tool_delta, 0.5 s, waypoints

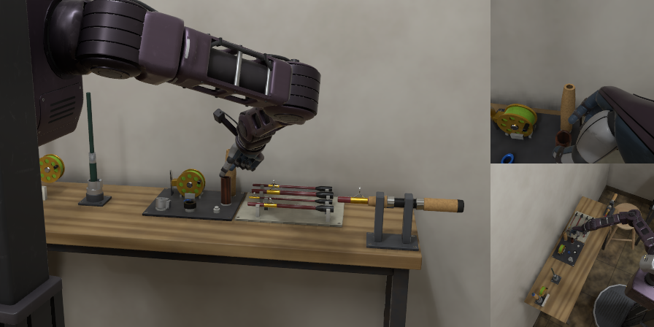R -37 453 1486, -52 82 24, 41 0 91, 22, tips 13 15 104, 13 62 105, 6 36 62, -9 34 55, -18 33 50. Base. Camera 537, 0 28 96, 100 0 0

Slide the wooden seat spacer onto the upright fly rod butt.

R487501526500500500503t499499501i500502500m499500501r500500500l500500501 B500500500
